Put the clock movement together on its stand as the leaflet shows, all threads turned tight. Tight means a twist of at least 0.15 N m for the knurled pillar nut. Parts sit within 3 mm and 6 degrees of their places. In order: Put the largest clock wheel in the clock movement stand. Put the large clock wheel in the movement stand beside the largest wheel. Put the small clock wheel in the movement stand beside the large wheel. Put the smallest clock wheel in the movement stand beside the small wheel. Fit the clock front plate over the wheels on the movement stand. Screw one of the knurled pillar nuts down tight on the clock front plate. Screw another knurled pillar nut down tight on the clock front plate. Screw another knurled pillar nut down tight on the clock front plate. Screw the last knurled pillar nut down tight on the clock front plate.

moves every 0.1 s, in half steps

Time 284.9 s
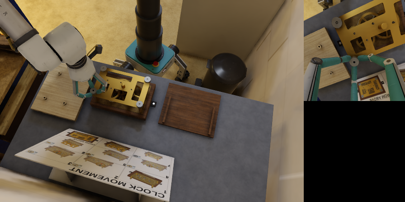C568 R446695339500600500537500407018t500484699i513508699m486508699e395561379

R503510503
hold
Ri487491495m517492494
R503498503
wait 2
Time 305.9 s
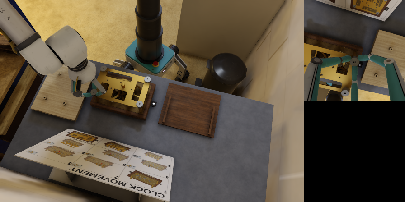C568 R446697338500600501419500558019t500484698i514508699m486508699e397559376

R501496503500632500500t500506498i489496496m509492496
R501496503500632500500e504500495
R501496503500632500500
R503496503500624500500
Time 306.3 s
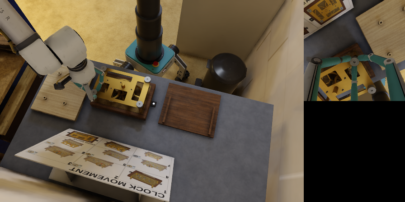C568 R446697338500600501474499596019t500484698i514508699m486508699e398558376

R503496503500588500500
R503496503499548502500
hold
hold
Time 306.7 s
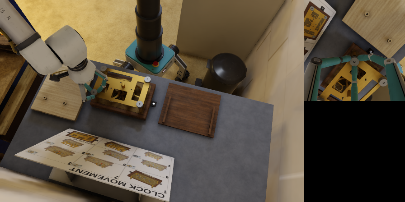C568 R446697338500600501513499599019t500484698i514507699m487508699e399557375

Rt500507498i487497496
Rt500511497i483495494m513490494
Rt500518493i474489489m522484489
R501496503500502500500t500522492i469486486m527481486
R501496503500512500500
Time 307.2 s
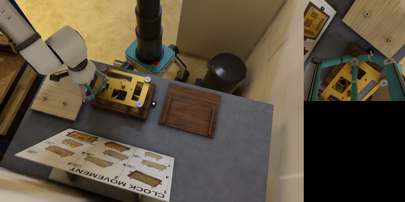C568 R446697338500600501513500599018t500485698i514508699m487507698e399557375

R501496503500522500500m527482486
R503496503500530500500
R503496503500534500500
R503496503498536499500e495506502
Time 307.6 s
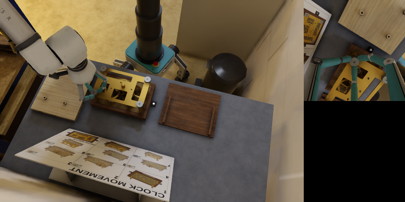C568 R446697338500600501527499596017t500485698i513507698m487507698e399557375

R501496503498536499500
R501496503500536500500
R501496503500536500500
R502496501500536500500
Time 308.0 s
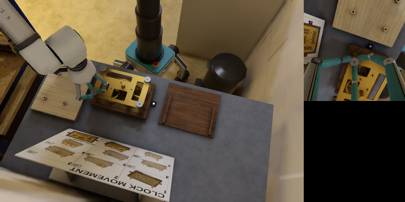C568 R446697338500600500545499589017t500485698i514507699m488508698e399557375

R501496503500536500500i468487486m526480487
R501496503500536500500
R501496503500536500500
R501496503500536500500i467489486m525478487
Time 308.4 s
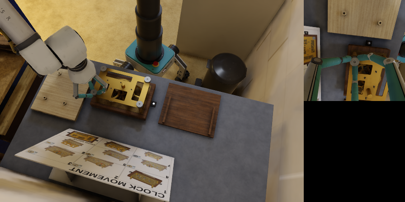C568 R446697338500600501563499578017t500485698i514506699m488509698e400557375

R501496503500534500500
R501496503500524500500
Ri466490485m523477486
hold
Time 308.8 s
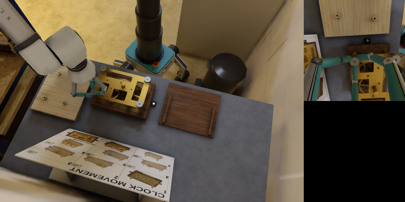C568 R446697338500600501575499566017t500485698i515506699m489509698e400556375

hold
hold
Rt501521492i465491485m523476486
hold
R501494503
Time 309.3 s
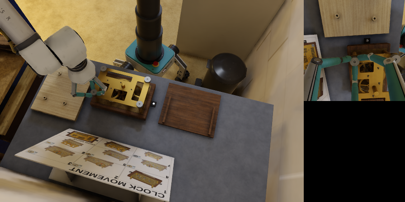C568 R446697338500600501575499566017t500485698i514506698m488508698e400556375

hold
Rt501521492i465492485m523475486
hold
hold
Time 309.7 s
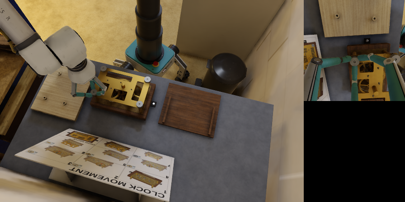C568 R446697338500600501575499566017t500485698i514507699m488508698e400556375

R501494503498514499500
R501494503498526499500
R501494503498536499500
R501494503500538500500
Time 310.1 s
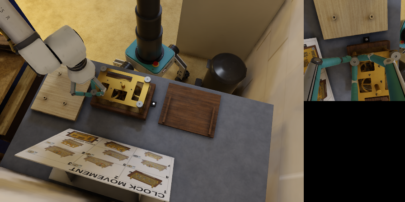C568 R446697338501600500582499557017t500485698i514507699m488508698e400555375

R501494503500538500500
R501494503500536500500
R501494503500526500500t501521492i464493485m522474486e498508499
hold
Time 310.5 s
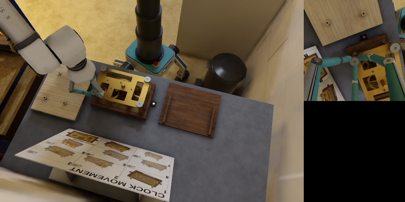C568 R446697338501600500592499540017t500485698i514506699m488509698e401555374

hold
hold
Rt501521493i464495485m521472486
hold
